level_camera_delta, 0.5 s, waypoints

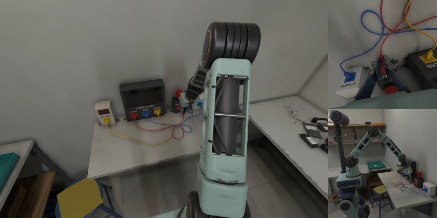R 122 612 649, -9 93 35, -97 0 -24, 12. Base. Camera 681, 0 67 74, 100 0 0

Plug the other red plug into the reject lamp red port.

R495500515500500500488
